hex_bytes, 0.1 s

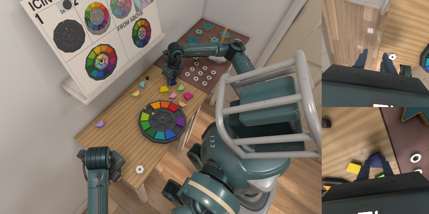R 76 799 688, -1 100 0, 74 1 67, 33. L -159 722 165, 0 100 1, 62 0 79, 43. Base. Camera 819, 2 84 54, 100 -2 0

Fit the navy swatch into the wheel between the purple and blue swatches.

8018007DC800800800B968008008008008008009B1800800800
